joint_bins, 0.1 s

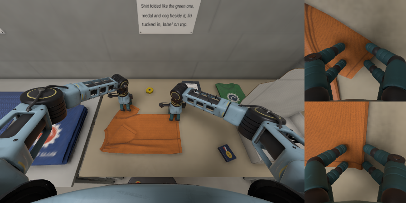R joints 54 28 -79 78 62 -78 50, 481 -128 19, -3 0 -100, 100 0 -3, 28, tips 19 -22 131, 19 22 131, -19 22 131, -19 -22 131. L joints 71 22 -102 58 -96 64 39, 550 162 21, 0 -1 -100, 100 0 0, 35, tips 19 26 131, 19 -25 131, -19 -26 132, -19 25 131. Torso joints 780. Base. Head 0 54. Camera 128 0 670, 58 0 -81, 0 -100 0

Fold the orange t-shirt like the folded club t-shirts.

128 128 128 128 128 128 128 66 128 128 128 128 128 128 128 128 128 128 128 128 128 128 128 128 128 128 128 79 128 128 128 128 128 128 128 128 128 128 128 128 128 128 128 128 128 128
